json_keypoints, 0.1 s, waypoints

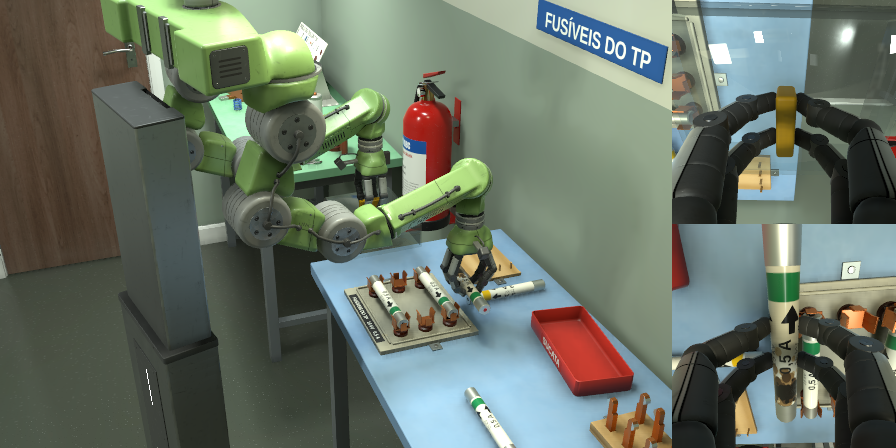R 478 -241 110, 2 0 -100, -95 30 -2, 17, tips 18 -16 145, 18 17 146, -18 17 146, -18 -16 145. L 472 125 159, 0 0 -100, 26 97 0, 8, tips 18 13 145, 18 -11 145, -18 -11 145, -18 14 145. Base. Camera -505 -1355 1029, 45 76 -46, 85 -52 -3
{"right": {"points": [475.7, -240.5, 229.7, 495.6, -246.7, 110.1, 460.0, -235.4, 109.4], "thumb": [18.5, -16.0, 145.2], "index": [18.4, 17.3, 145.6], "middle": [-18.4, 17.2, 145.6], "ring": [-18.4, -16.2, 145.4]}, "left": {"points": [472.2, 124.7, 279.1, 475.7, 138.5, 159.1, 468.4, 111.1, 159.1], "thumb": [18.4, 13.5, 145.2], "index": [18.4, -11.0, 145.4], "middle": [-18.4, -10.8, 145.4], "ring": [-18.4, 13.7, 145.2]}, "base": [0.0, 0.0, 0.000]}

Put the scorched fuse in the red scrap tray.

{"right": {"points": [534.8, -345.5, 228.9, 551.1, -352.6, 109.7, 529.8, -344.7, 108.5], "thumb": [18.4, 23.7, 117.4], "index": [18.4, -36.5, 99.9], "middle": [-18.4, -36.5, 99.9], "ring": [-18.4, 36.6, 99.9]}, "left": {"points": [471.3, 124.6, 280.3, 474.3, 134.7, 160.3, 469.3, 115.3, 160.2], "thumb": [18.4, -26.8, 115.9], "index": [18.4, 40.0, 97.0], "middle": [-18.4, 40.0, 97.0], "ring": [-18.4, -38.2, 99.3]}, "base": [-0.4, -0.1, 0.000]}
